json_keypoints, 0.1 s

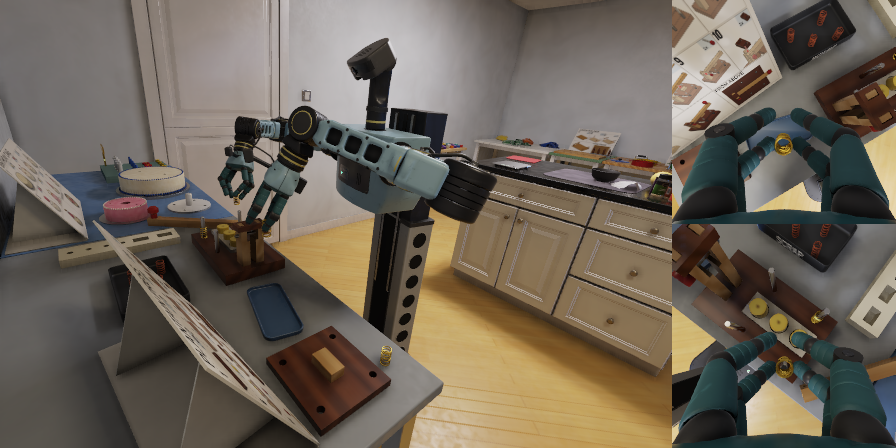R 456 -156 170, 31 36 -88, 77 -64 0, 14, tips 19 -15 130, 19 16 131, -19 17 130, -19 -16 131. L 467 222 230, 44 -14 -89, -30 -95 0, 14, tips 19 14 130, 19 -16 131, -19 -17 131, -19 17 131. Base. Camera 616 859 494, -43 -82 -38, -90 44 7
{"right": {"points": [419.3, -200.2, 276.0, 443.0, -145.4, 170.5, 469.3, -167.4, 170.5], "thumb": [18.6, -14.8, 130.1], "index": [18.6, 15.7, 130.5], "middle": [-18.6, 17.0, 130.5], "ring": [-18.6, -15.9, 130.8]}, "left": {"points": [413.7, 239.1, 336.5, 461.7, 206.1, 230.2, 472.1, 238.8, 230.3], "thumb": [18.6, 14.3, 130.0], "index": [18.6, -16.2, 130.7], "middle": [-18.6, -17.0, 130.6], "ring": [-18.6, 16.6, 130.8]}, "base": [0.0, 0.0, 0.000]}

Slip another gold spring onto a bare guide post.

{"right": {"points": [413.3, -209.9, 260.5, 434.3, -154.3, 154.9, 461.4, -175.5, 154.7], "index": [18.6, 16.0, 130.9], "middle": [-18.6, 15.0, 130.4], "ring": [-18.6, -13.5, 130.1]}, "left": {"points": [414.4, 166.3, 346.9, 464.6, 135.2, 241.0, 473.5, 168.3, 241.0], "index": [18.6, -16.1, 130.8], "middle": [-18.6, -16.0, 130.8], "ring": [-18.6, 15.5, 131.0]}, "base": [0.1, -0.1, 0.000]}
